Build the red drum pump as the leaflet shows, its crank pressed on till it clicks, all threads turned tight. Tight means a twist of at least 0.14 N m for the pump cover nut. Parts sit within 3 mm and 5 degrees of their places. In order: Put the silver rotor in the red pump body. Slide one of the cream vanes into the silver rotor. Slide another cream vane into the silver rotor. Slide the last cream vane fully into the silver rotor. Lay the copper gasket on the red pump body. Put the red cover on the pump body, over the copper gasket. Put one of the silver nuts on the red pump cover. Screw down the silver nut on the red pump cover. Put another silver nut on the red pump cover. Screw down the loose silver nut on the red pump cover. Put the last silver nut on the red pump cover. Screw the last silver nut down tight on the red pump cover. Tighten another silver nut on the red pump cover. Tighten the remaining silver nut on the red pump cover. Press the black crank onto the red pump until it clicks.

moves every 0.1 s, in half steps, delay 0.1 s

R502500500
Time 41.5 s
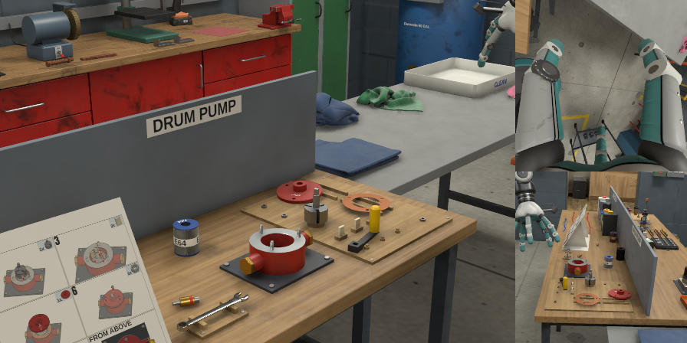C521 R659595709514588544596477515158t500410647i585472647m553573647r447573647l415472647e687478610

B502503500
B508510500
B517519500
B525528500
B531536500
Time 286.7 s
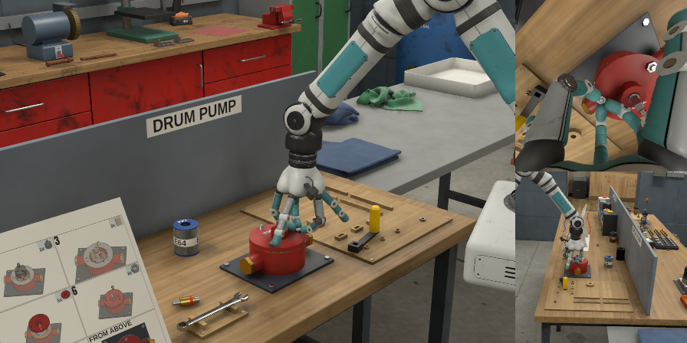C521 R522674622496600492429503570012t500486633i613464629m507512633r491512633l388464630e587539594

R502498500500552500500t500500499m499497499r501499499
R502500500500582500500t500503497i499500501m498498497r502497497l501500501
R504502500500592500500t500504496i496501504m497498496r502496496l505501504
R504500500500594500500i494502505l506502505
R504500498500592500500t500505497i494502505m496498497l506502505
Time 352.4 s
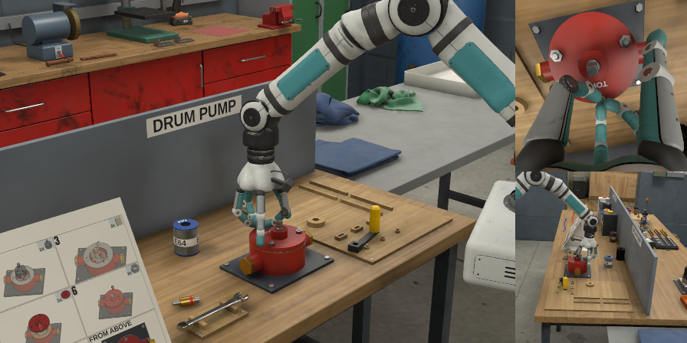C521 R501674627500600491406503533008t500488633i596469643m508510633r493510633l406469643e575550598

R502498500500416502500t500499500m501501500r499501500
R502498500500396500500t500498500i506498496m501502500r498502500l497499498
R502500500500390500500l493498495
R502500500500388500500i511497492r499501500l490497493
R502498500502390500500i507498495l490497493
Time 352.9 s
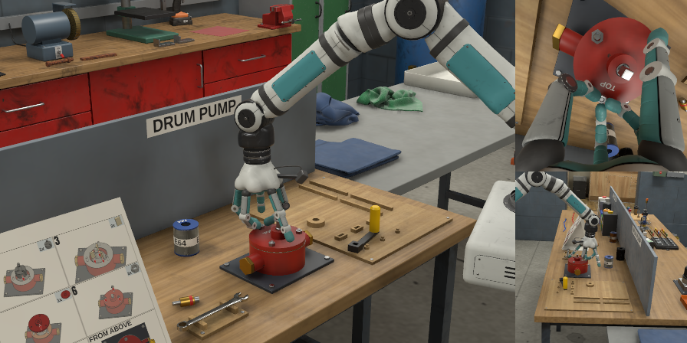C521 R501674628506600493409502460013t500486633i599468641m509511633r491511633l400467639e573552597

R502496498502390500500i510497492l492497494
R502498498500392500500
R502498500500428500500i507498494l498499498
R502498502500474500500l498499498
Ri503499497
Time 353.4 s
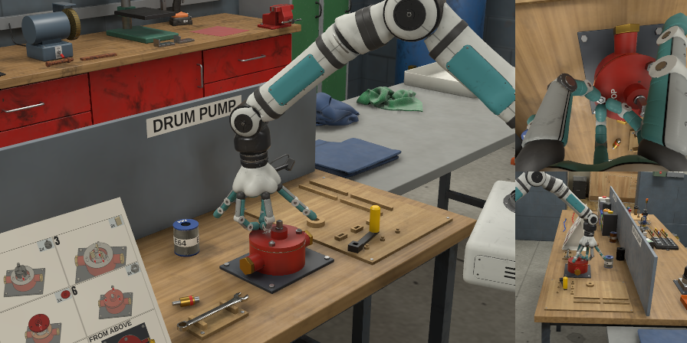C521 R501674627509600501479503402013t500485633i610464632m509512633r491512633l389464631e572552595

hold
Rt500501500m499498500r501499500l499500499
Rt500505500m497496500r503496500
R504498500500508502500m497495500
R504498500500542502500t500505500m498497500r503496500
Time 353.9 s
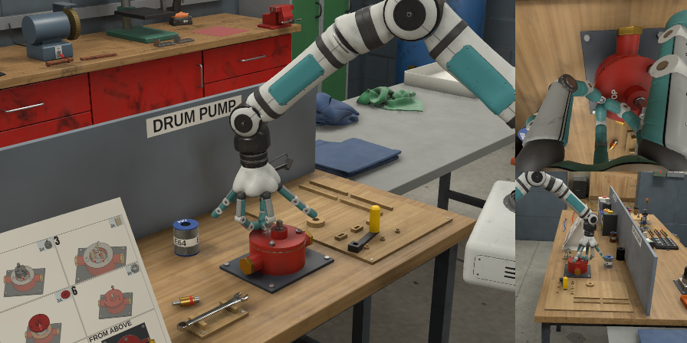C521 R501674627509600501479503402009t500488633i611464631m507510633r492510633l388464630e572552595

R504500502500584500500t500502498m499498498r502499498
R502502504498606500500t500504496i499500500m497497496r503497496l501500500
R502502502498610500500i498501502l502501502
R504500502500610500500i497501502r502496496l503501502
R504500502500610500500i498501502m496497496r502495496l502501502
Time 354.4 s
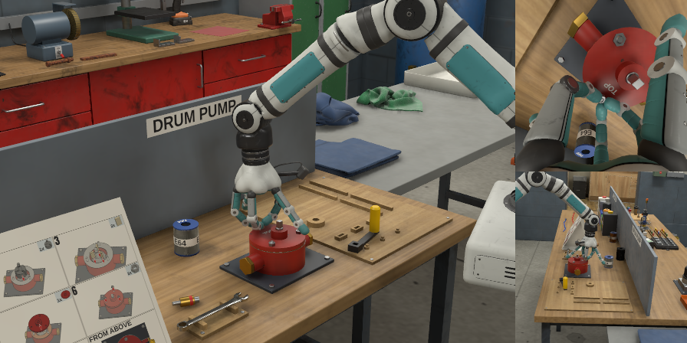C521 R501674627506600494413502450008t500488633i608465633m508510633r493511633l392465633e573552597

R504500502500610500500t500505496i497501502m495496496l503501502
R504498502500608500500i494502505r503494496l506502504
R504498502498572500500
R502498502498528500500t500506495i494502504m494495495r503493495l506502504
Ri497501502r504493495l507502504
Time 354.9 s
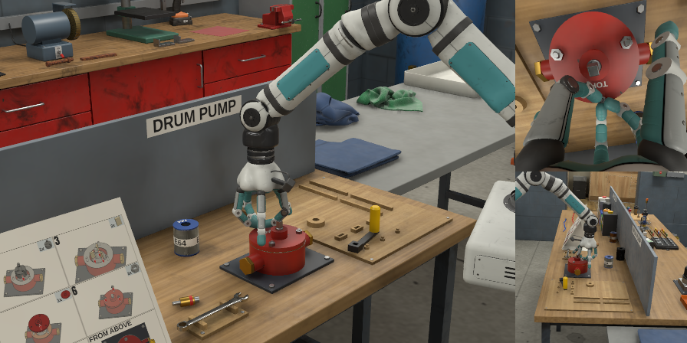C521 R501674627500600491405503533008t500488633i603467638m508510633r493511633l398467638e575550598

hold
Rt500506496i497501502m495496496r503494496l505501503
R504498502500498500500t500503498i499500501m498498498r501498498l499500500
R504498502500492500500t500499500i501500500m500501500r500501500l496499498
R502500502500458502500i501500499
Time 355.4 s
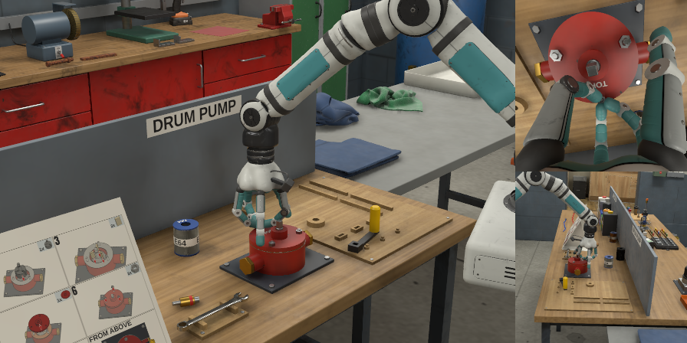C521 R501674627500600491405503532008t500488633i599468640m508510633r493510633l403469641e575550598

R502500500500416502500m501501500r499501500
R502498500500394500500t500498500m501501500r499501500
R502498500502390500500i501499499m501502500r499501500
R502498500502390500500i506498495m501501500l496499497
R502498498500390500500i507497495l495498496
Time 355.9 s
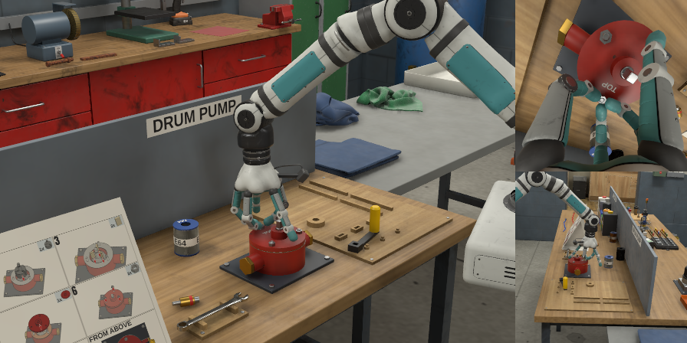C521 R501674628506600495413503450012t500486633i595469643m509511633r492512633l400468640e573552597

R502498500500390500500i515495489l492497494
R502498500500392500500i513496490l492497494
R502498500500428500500i509497493m499500499l493498494
R502498500500472500500l495498496
Ri504499497l497499497
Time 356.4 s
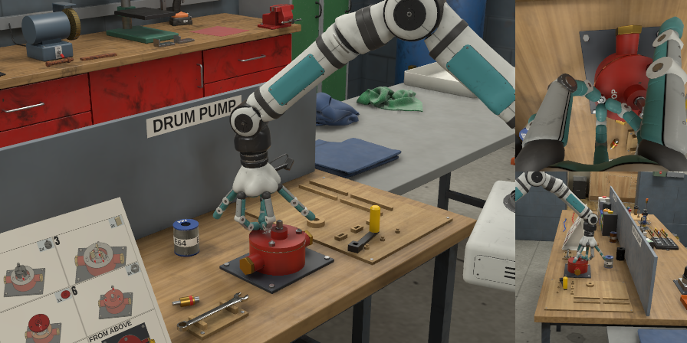C521 R501674627509600501480503402013t500486633i607465634m508512633r492512633l390464632e572552595

Ri504499496
Rt500502499i505498496m500499500r501498499
R504498502500504500500t500505499m498496500r503496499l498499498
R504498502500510500500t500505500r503495500
R502498500500542502500t500505500m497496500r503496500l496499496
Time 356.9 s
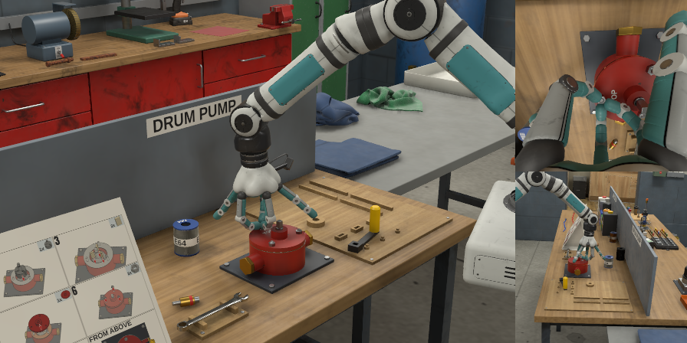C521 R501674628509600501479503402009t500488633i611464630m508510633r493510633l391464633e572552595

R502500502500584502500t500502498i501500500m499499498r501498498
R502502502500606500500t500505494i496502504m497497495r502496495l500501500
R502502502498610500500t500507492i494502505m495495493r503494493l503501503
R502500502498610500500t500507494i492503507m495495495r503494495l505502504
R504498502500610500500i494502505l506501504
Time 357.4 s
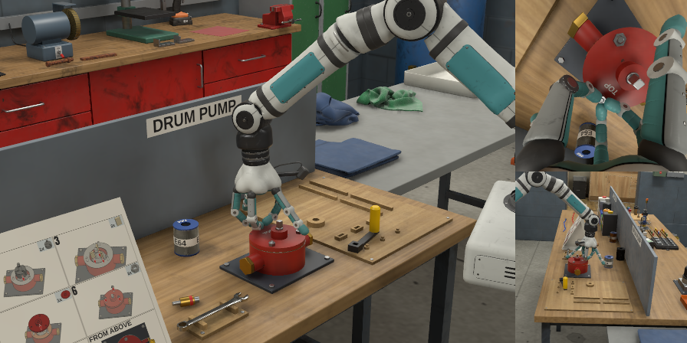C521 R501674627506600494413502451009t500488633i606466635m508510633r493510633l393466635e573552597

R504498502500610500500i496501503r503495496l505501504
R502498502500606500500l506502504
R502498502500572500500i498500501l506502504
R502498500500528502500
Ri498501501l504501502
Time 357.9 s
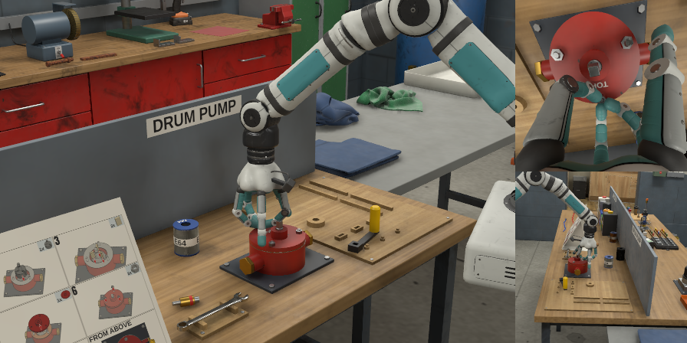C521 R501674627500600491405503533009t500488633i600467640m508510633r493510633l402468641e575550598

Ri497501502l504501502
R502498502t500506495i497501502m496496496
R502498502500498500500t500503498i499500500m498498498r501498498l499500500
R502498502500494500500t500499500i502499499m500501500r500501500l497499499
R502498502500460500500
R502498502500416500500t500499500m501501500r499501500
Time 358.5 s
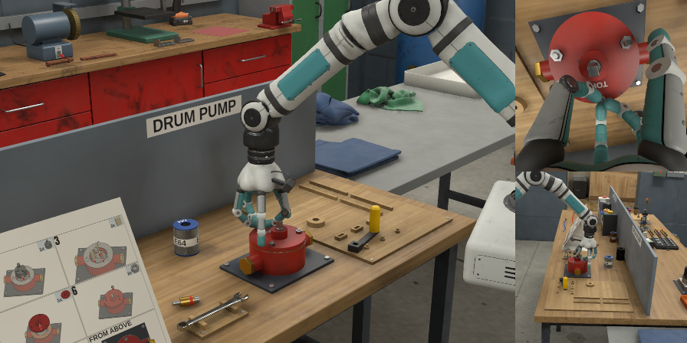C521 R501674627500600491405502531009t500488633i598468641m508510633r493510632l404468642e575550598

R502500500500394500500t500498500m501501500r499502500l499500499
R502500498500390500500i504499497r499501500l498499498
R502498498500390500500i507498494l493498494
R502498500500390500500i507498494l489497492
R502498500500390500500l489497492
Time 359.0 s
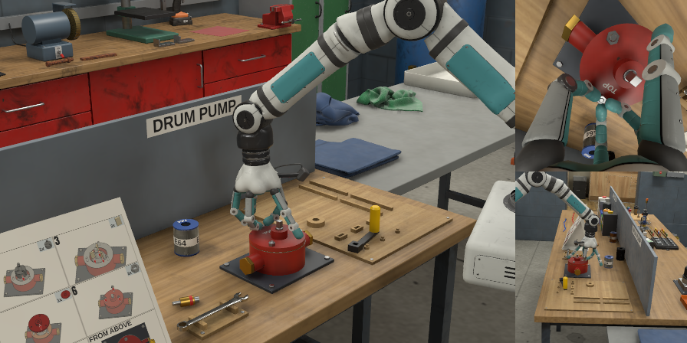C521 R501674627507600495419502441013t500486633i602467639m509511633r492512633l401468640e573552597

R502498500500392500500i506498495l491497493
R502498500500428500500
R502498500500472500500i511497490l497499497
Ri509497492
hold
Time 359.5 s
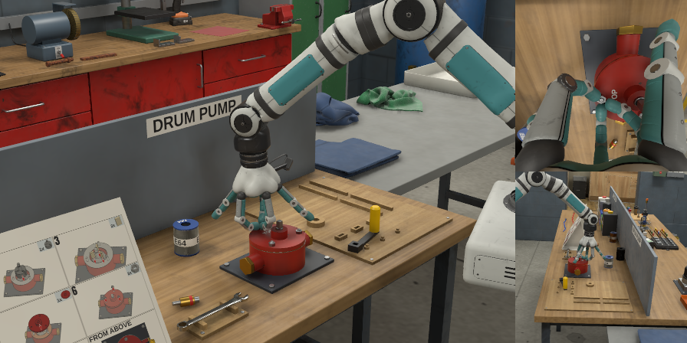C521 R501674627509600501481502402013t500485633i606466636m508512633r492512633l389464631e572552595

Ri504499496l498499498
Ri503499497l497499497
Rt500501500m500499500r500499500l498499498
R504498502500502502500t500505500m498496500r502496500
R504498502500508502500m497496500r503496500
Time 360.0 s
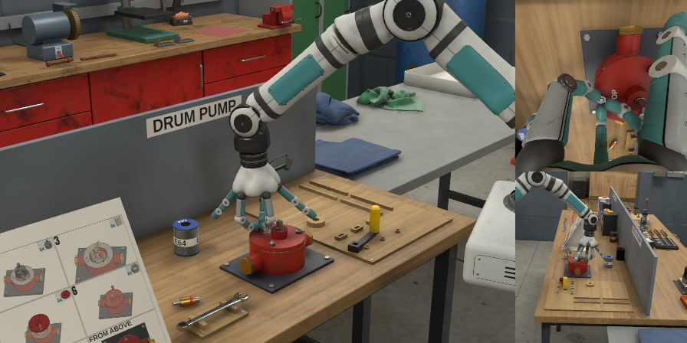C521 R501674627509600501481502402012t500486633i611464631m508511633r492511633l389464630e572552595

R502498500500542500500t500505500m497496500r502498500
R502500502500584500500t500502498m499499498r501498498
R504502502500606500500t500504496i500501500m497497496r502496496l501500501
R504502502500610500500i498501502l503501503
R504500502500610500500t500504496i496501503m496496496r503495496l505502504
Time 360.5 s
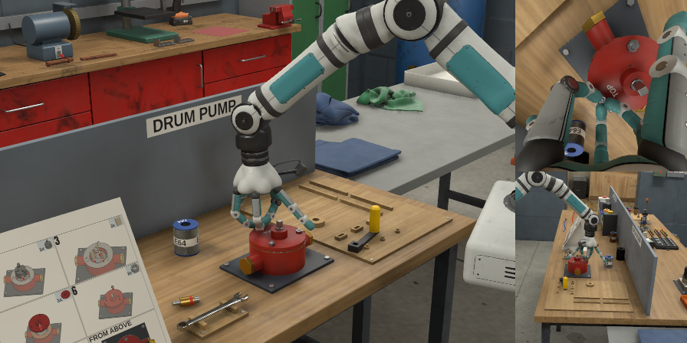C521 R501674627507600496425503433009t500489633i610465632m508510633r493511633l389464631e572552596

R504498502500610500500t500505496i496501503m495496496l506502505
R504498502500610500500i496501503m495496495l505502504
R504498502498608500500t500506496i494502505r503494496l506502505
R502498502498572500500t500506495i494502504m494495494r503494495l506502505
R502498500500528500500i494502504l506502504
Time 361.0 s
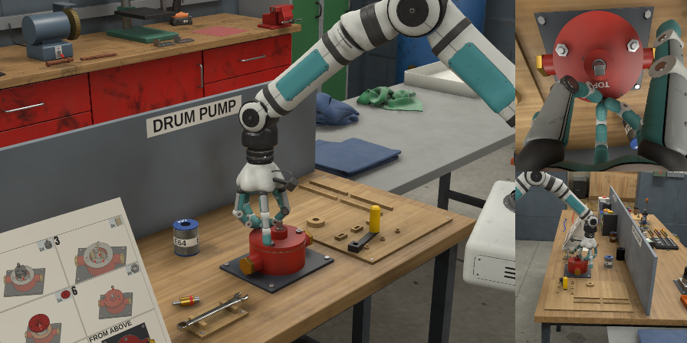C521 R501674627500600491404503528009t500489633i604466637m508510633r493511633l396466637e575550598

Rl502501502
Ri495502503l501500500
Rt500506496m495496496r503495496l502501501
R502498502500498502500t500502498i499500501m498498498r501498498l501500501
R502498502500492502500t500499500i503499498m501500500r500501500
R502498502500458500500i503499498m501501500l499500500
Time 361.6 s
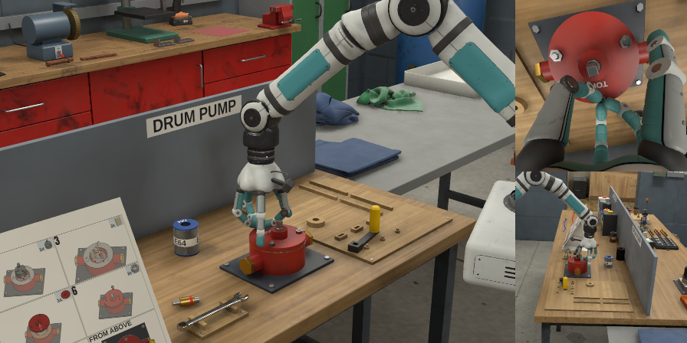C521 R501674627499600491405502532009t500488633i597469642m508510633r493510633l401468640e575550598

R502498500500416500500t500499500r499501500
R502500500500396500500t500498500m501502500r499501500
R502500500500390500500t500498500i504499497r499501500l496499497
R502498500500390500500i508497494m500501500l493497494
R502498500500390500500i510496492l494498495
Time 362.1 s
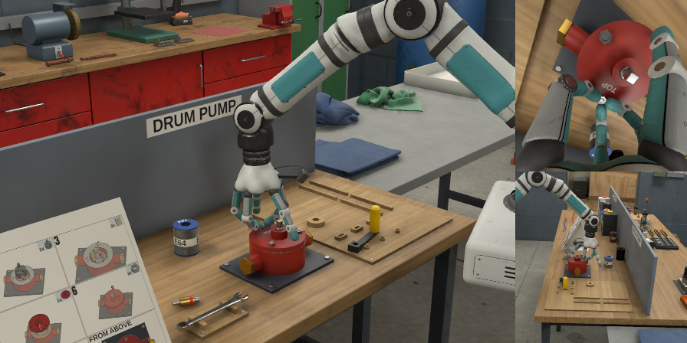C521 R501674628506600494413502450013t500486633i600468639m509512633r492512633l400468640e573552597

R502498498500390500500i509497493l488496490
R502498498500392500500i507498494
R502498500500428500500
R502498502500472500500l496499496
R504498502l498499498
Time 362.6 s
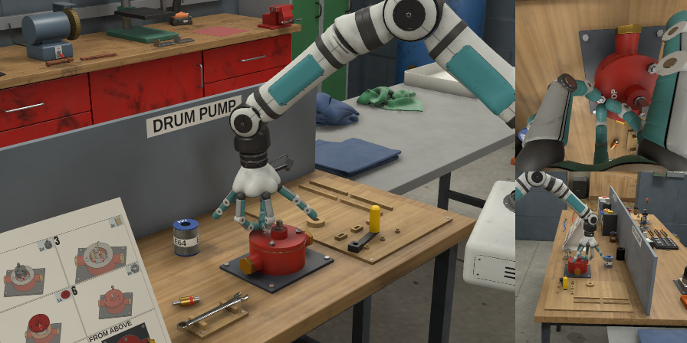C521 R501674627509600501480502402013t500486633i611464630m508512633r492512633l389464631e572552595

hold
Rt500501500i501500499m500498500r501499500
R504498502500504502500t500505500m498496500r503496500
R504498502500508502500m498495500r503495500
R502498502500542500500t500505500m497495500
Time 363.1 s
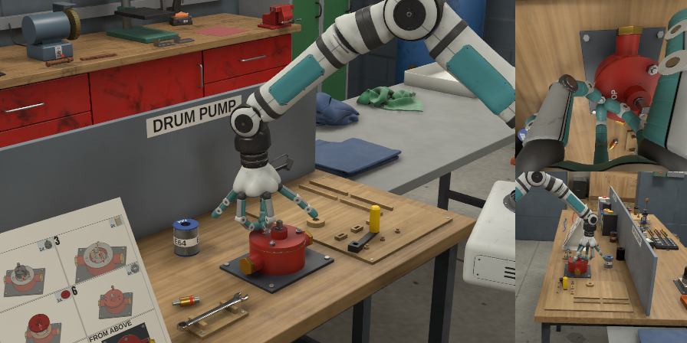C521 R501674628508600501479502402009t500488633i613464629m507510633r493511634l388463630e572552595

R502500502500584500500t500502497i500500501m498498497r501498497
R502502502500604500500t500504495i498500502m497497495r502497495l502501502
R504502502500610500500i496501504r502497496l503501503
R504500502500610500500i494502505m496497496l505502504
R502498502500610500500t500505496i494502505r502496497l505502504
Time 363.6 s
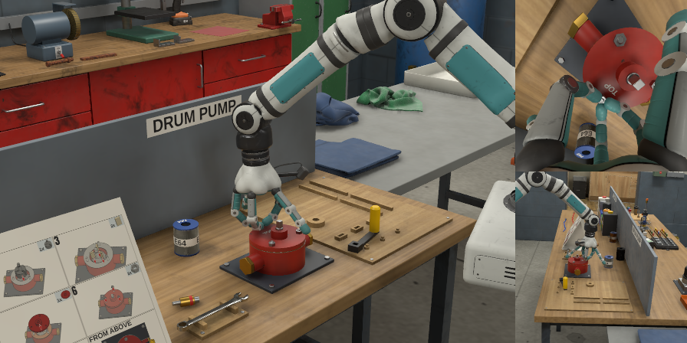C521 R501674627506600494413503450009t500488633i611464631m508510633r493510633l389464631e573552597

R502498502500610500500i494502505m495496496l505502504
R502498502500606502500t500506496i494502505r503495497l506502505
R502498502500572502500t500507495i494502505m495495495r503495496l506502505
R502498502500528500500i494502504m494495495l506502504
Ri495502504r503494496l505501503
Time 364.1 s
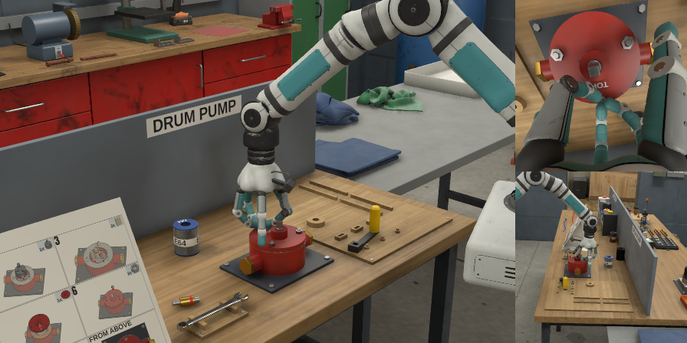C521 R501674627500600492405502532009t500488633i602467638m508510633r493510633l398467638e575550598

hold
Rt500506495i497501502m495496495r503495496l504501502
Rt500503498i499500500m498498498r501498498l501501501
R502498502500494502500t500499500i502499499m500501500r500501500l498500499
R502498502500458502500i503499498
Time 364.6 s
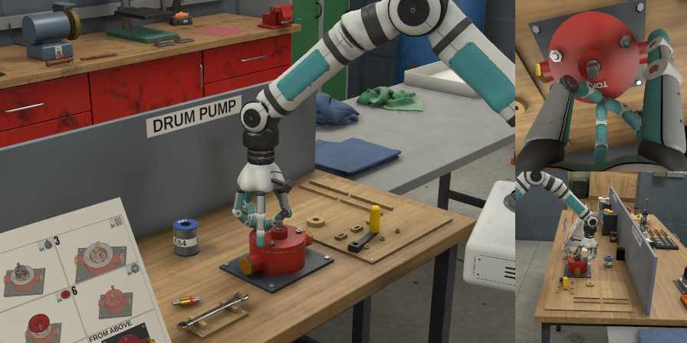C521 R501674627500600492405503533009t500488633i597469642m508510633r493510633l403468641e575550598

R500498500500414500500m501501500r499501500
R500498500500394500500t500498500i503499498m501501500r499502500l497499498
R502500500500390500500i508497494r499501500l492497494
R504498498500390500500m500501500l490497492
R502498498500390500500i506498495l491497492
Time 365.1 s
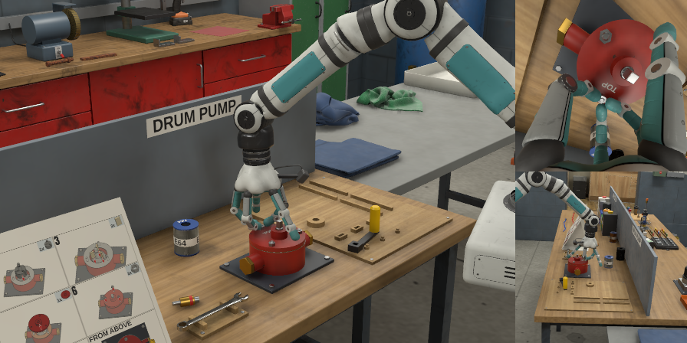C521 R501674628506600494413502450012t500486633i604466637m509511633r492512633l396466637e573552597

R502498500500390500500i505499496l493498494
R502498500500392500500i504499497
R502498500500426500500l497499498
Ri504499496
R504498502502496500500
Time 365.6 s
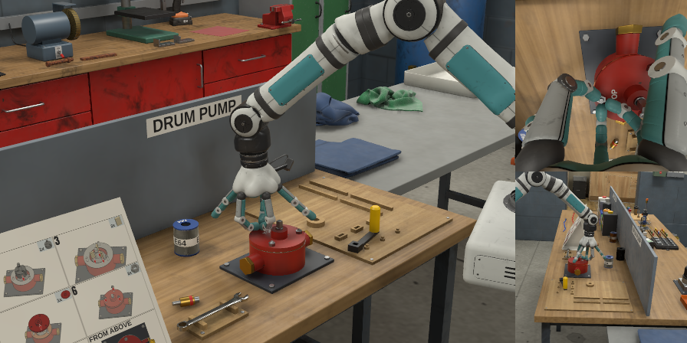C521 R501674627509600501481502402013t500486633i609465633m508512633r492512633l387464629e572552595

Ri504499496
hold
Rt500501500m500498500r500499500
R504498500498502500500t500505500m498495500r502496500
R502498500498508500500r503496500
R502500502500542502500t500505500m497495500r503496500
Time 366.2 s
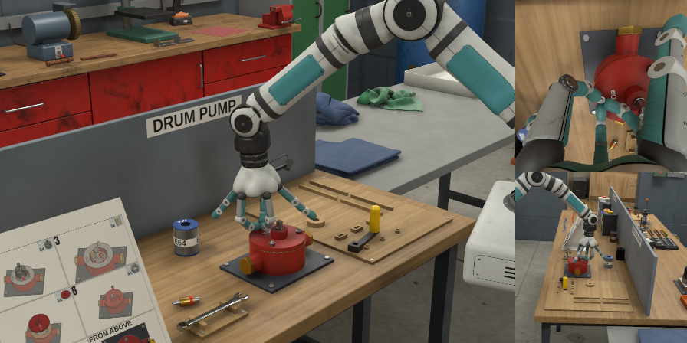C521 R501674627509600501479502402009t500488633i609465633m507510633r492510633l388464630e572552595

R502500502500584502500t500502498m498498498r501498498
R504502502500606500500t500504495i502499498m496496495r502496495l501500501
R504502502500610500500t500507493i498500501m495495493r503494493l504501504
R502500502500610500500i495501504m494494494l507502506
R504498502498612500500i494502505l507502506
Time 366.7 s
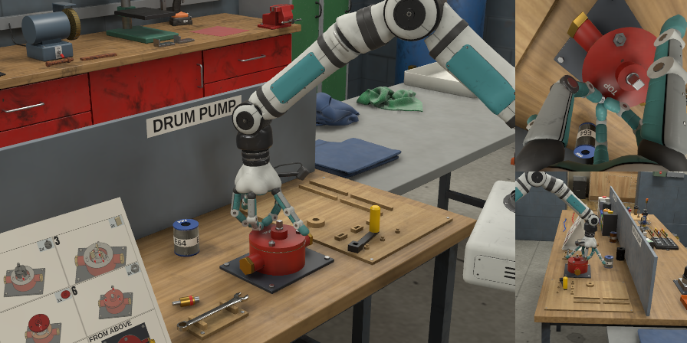C521 R501674627506600495413502450008t500488633i607465635m508509633r493511633l390464632e573552597

R504498502498610500500i496501503m494495494r504494495l506502505
R504498502500606500500i498501502l506502504
R504498502500572500500
R504498502500528500500
Rt500507495i499500501l505502503
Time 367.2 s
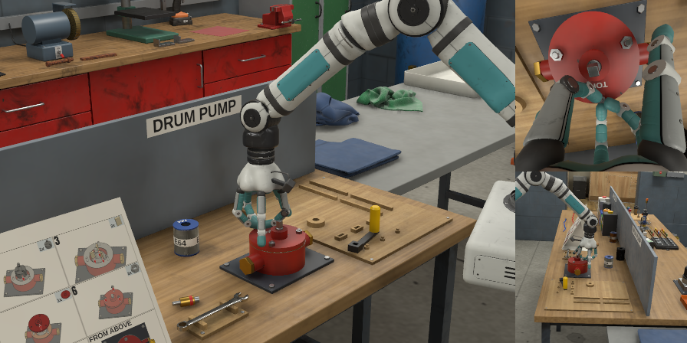C521 R501674627500600491405502533008t500488633i600468640m508510633r493511633l400467639e575550598

Rl507502504
Rt500506496m494495495r503494496l505502503
Rt500502498m498498498r501497498l499500500
R502498502500492500500t500499500m501500500r499500500l495498497
R502500502500456500500
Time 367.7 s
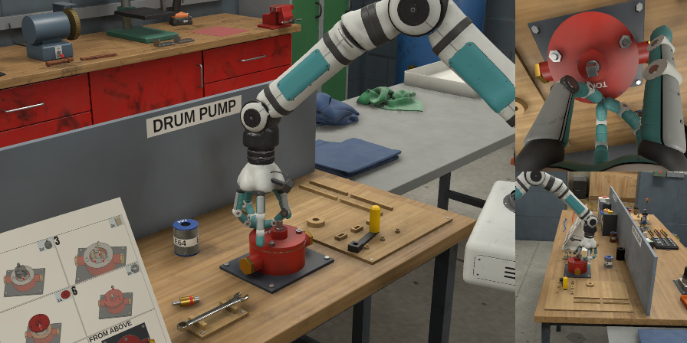C521 R501674627500600491406503533008t500488633i600468640m508510633r493511633l403469642e575550598

R502500502500414500500t500499500m501501500r499501500l498499498
R502498500500394500500t500498500m501502500r499502500
R502498500500390500500
R502498498500390500500
R502498500500390500500i506498495l493498495
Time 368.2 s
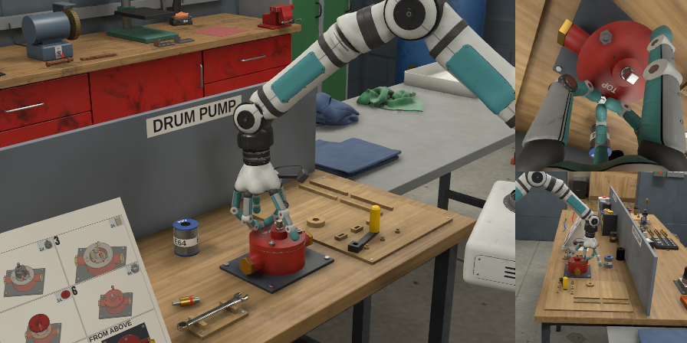C521 R501674628506600494413503450013t500486633i600468640m509511633r492512633l401468639e573552597

R502498500500390500500i508498494l491497493
R502498500500392502500i510497491l490497493
R502498500500428502500i508497493m499500500l493498494
R502498500500472500500m499500499r500499500l495499496
hold
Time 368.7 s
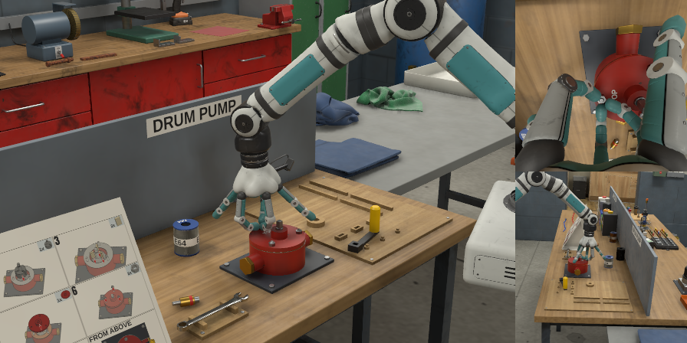C521 R501674627508600501480502402013t500486633i608465634m508512633r491512633l389464631e572552595

Ri504499496
Rt500502500m500498500r501499500l497499497
R504498502500504500500t500505500m498496501r503496500
R504498502500508500500t500505500
R502498502500542500500t500501500m499498500r503496500
R502500502500584500500t500503497m499497497r502498497
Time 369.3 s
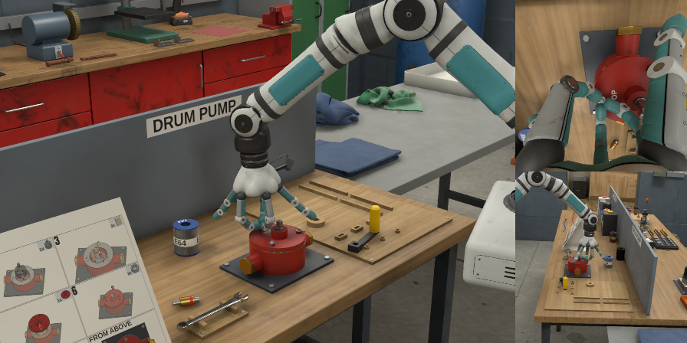C521 R501674628509600501478503402009t500488634i609465633m507511634r492510634l390465632e572552595

R504502502500606500500t500504496i502499498m497497496r502497496l499499499
R504500502500610500500t500505496i500500499m497497496l501500501
R504500500500610500500i499500501l502500502
R504500500500610502500t500505496i498501502r502496497l504501503
R502498500500610502500t500506495i498501501m497495496r502495496l504501504
